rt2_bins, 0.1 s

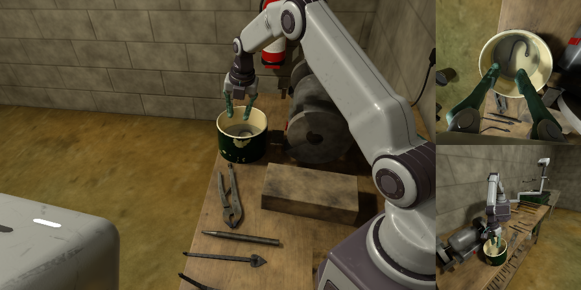R 544 -66 136, 12 3 -99, -71 -70 -11, 29. Camera -63 363 698, 64 -37 -68, -55 -83 -6

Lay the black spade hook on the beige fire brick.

0 128 127 120 128 128 128 181
